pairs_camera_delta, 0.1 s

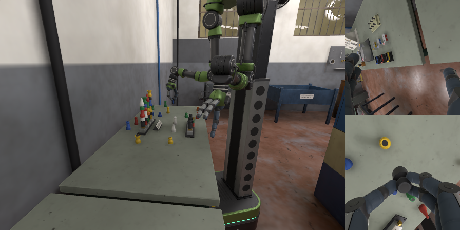R 7 -147 1547, 16 90 41, 80 -36 48, 12, tips 0 -16 144, 12 14 145, -12 13 146. L 130 36 631, -40 84 -36, 40 52 75, 126, tips 0 75 145, 12 -74 147, -12 -74 147. Base. Camera 462, 0 -96 -29

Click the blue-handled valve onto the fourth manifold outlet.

R: position x=-5 y=+22 z=-78 rotation rx=+0.0 ry=-18.9 rz=-6.5 grip=-12 thumb thumb_x=+0 thumb_y=+23 thumb_z=-11 index index_x=+0 index_y=-17 index_z=-8 middle middle_x=+0 middle_y=-19 middle_z=-8 | L: position x=+0 y=+0 z=+0 rotation rx=+0.1 ry=+0.0 rz=+0.0 | base forward=+0 left=+0 turn_left=+0.0
